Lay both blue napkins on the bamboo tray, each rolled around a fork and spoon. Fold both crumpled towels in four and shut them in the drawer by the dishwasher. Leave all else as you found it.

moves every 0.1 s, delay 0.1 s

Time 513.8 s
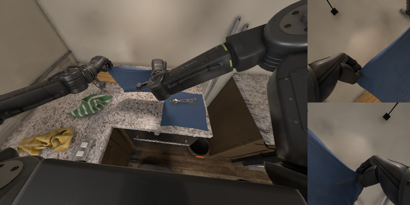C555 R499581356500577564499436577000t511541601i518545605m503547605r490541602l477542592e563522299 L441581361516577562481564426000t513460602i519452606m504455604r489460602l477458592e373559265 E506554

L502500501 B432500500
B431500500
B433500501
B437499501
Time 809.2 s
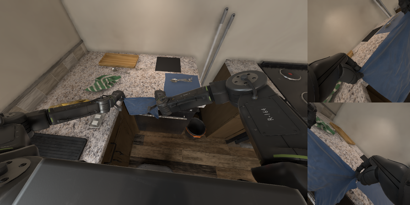C555 R502635354495594534486466593000t515546599i519551607m503540602r490540603l476542592e569560304 L444642359509594533476534409000t514462603i519454607m505459604r489462603l477461592e383577277 E506554

hold
L501499499
hold
hold
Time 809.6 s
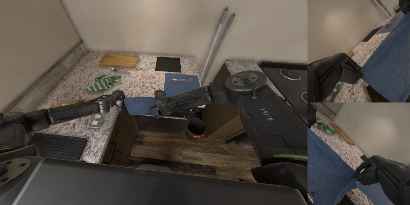C555 R502635354495594534486466593000t515546599i519551607m503540602r490540603l476542592e569560304 L444641359509594533476534409000t514462603i519454607m505459604r489462603l477461592e383577278 E506554

hold
hold
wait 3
B502500500
B508500500
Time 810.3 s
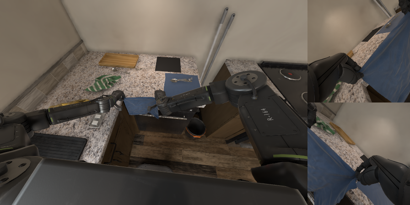C555 R502635354495594534486466593000t515546599i519551607m503540602r490540603l476542592e569560304 L444641359509594533476534409000t514462603i519454607m505459604r489462603l477461592e383577278 E506554

R502499499 B516500500
B525500500
R502501502 B534500500
B541500499
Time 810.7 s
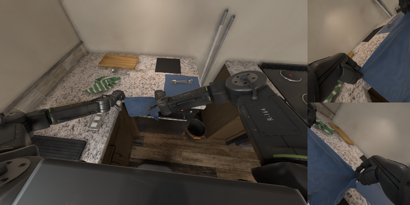C554 R502635355495594534486465593000t515546599i519551607m503540602r490540603l476542592e570560306 L444641360509594533476534409000t514462603i519454607m505459604r489462603l477461592e383577280 E506554

B547501499
B551501499
B555501500
B556500500
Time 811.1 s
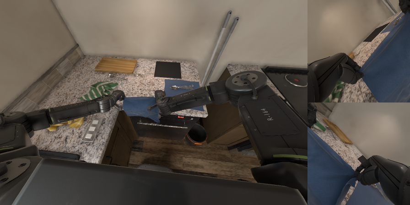C555 R502635355495594534486466593000t515546599i519551607m503540602r490540603l476542592e569560304 L444641360509594533476534409000t514462603i519454607m505459604r489462603l477461592e383577278 E506554

B556500500
B555500499
B552501499
B548500499
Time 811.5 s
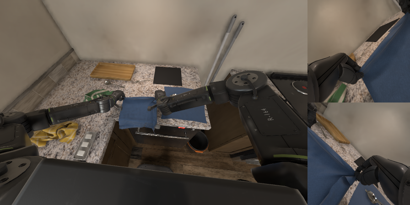C555 R502635354495594534486466593000t515546599i519551607m503540602r490540603l476542592e569560304 L444641359509594533476534409000t514462603i519454607m505459604r489462603l477461592e383577277 E506554

B542500500
B535500500
B527501500
B518500500
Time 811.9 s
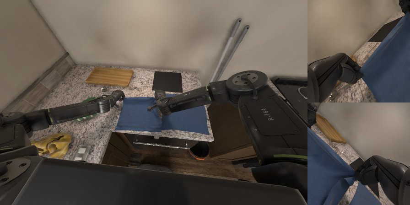C555 R502635354495594534486466593000t515546599i519551607m503540602r490540603l476542592e569560303 L444641358509594533476534409000t514462603i519454607m505459604r489462603l477461592e383576276 E506554

B509500500
hold
hold
hold
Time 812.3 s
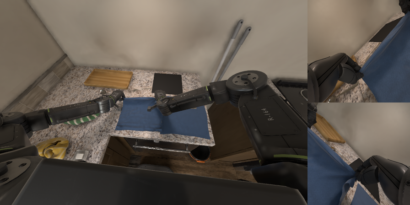C555 R502635353495594534486466593000t515546599i519551607m503540602r490540603l476542592e570560303 L444641358509594533476534409000t514462603i519454607m505459604r489462603l477461592e383576276 E506554

hold
hold
hold
hold
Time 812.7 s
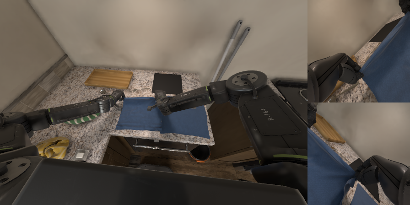C555 R502635354495594534486466593000t515546599i519551607m503540602r490540603l476542592e569560304 L444641359509594533476534409000t514462603i519454607m505459604r489462603l477461592e383577278 E506554

hold
hold
hold
hold
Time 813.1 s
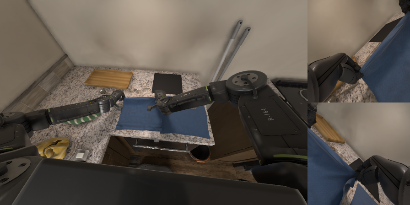C555 R502635354495594534486466593000t515546599i519551607m503540602r490540603l476542592e570560304 L444641359509594533476534409000t514462603i519454607m505459604r489462603l477461592e383577278 E506554

R500502503 L500501502
R499504506499501500500 L499502504499500500500
R497508511498501500500e493511500 L497505507498500501500
R496511515497501500500e493517499 L496507509497500501500
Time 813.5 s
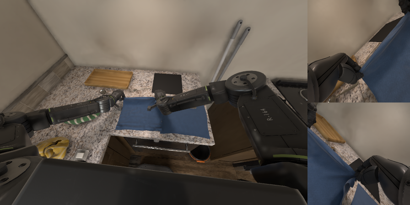C555 R502636355495594534487466593000t515546599i519551607m503540602r490540603l476542592e569560304 L444642360509594533476534409000t514462603i519454607m505459604r489462603l477461592e383577278 E506554

R496514518496501499500e494523497 L496508511496500501500
R497515518496502499500e492524497 L496509511496499501500
R497516517496502500500 L497509511496499501500
R498516517496502500500 L497510510496500502500
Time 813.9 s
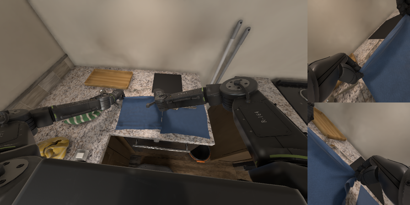C555 R500640361496595530488470595000t515546599i519551607m503540602r490540603l476542592e567567303 L442645363508595529476530408000t514462603i519454607m505459604r489462603l477461592e385577281 E506554

R497517516496501500500 L497510509496500502500
R498517515496501499500 L497510509496500502500
R498517513496501499500 L498510508496500501500
R499515512496501500500 L498509507496500501500
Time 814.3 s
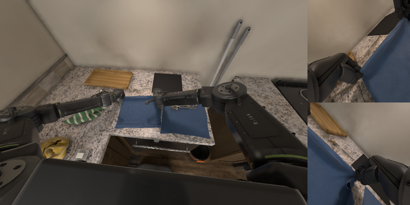C555 R499646367497597525489475596000t515546599i519551607m503540602r490540603l476542592e562571303 L441648367506597524476525406000t514462603i519454607m505459604r489462603l477461592e388577284 E506554

R500512508497501500500 L499507505496500501500
R501509506498501500500 L499505503
hold
hold
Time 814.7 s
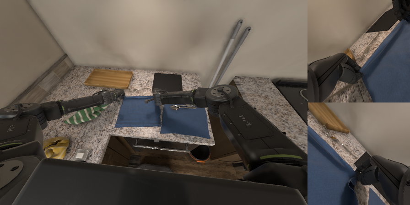C555 R499651370498598520490479597000t515546599i519551607m503540602r490540603l476542592e557574303 L440651369505598520476521405000t514462603i519454607m505459604r489462603l477461592e390577287 E506554

hold
L501499499
hold
hold
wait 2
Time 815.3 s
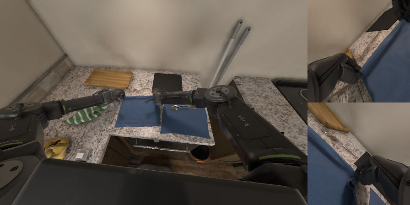C555 R499652370498598520490480597000t515546599i519551607m503540602r490540603l476542592e557574303 L440652369505598520476520405000t514462603i519454607m505459604r489462603l477461592e390577287 E506554

hold
hold
hold
hold
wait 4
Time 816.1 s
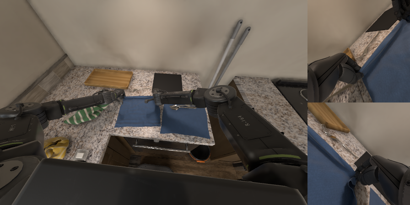C555 R499652370498598520490480597000t515546599i519551607m503540602r490540603l476542592e557574303 L440652369505598520476520405000t514462603i519454607m505459604r489462603l477461592e390577287 E506554

hold
hold
hold
hold
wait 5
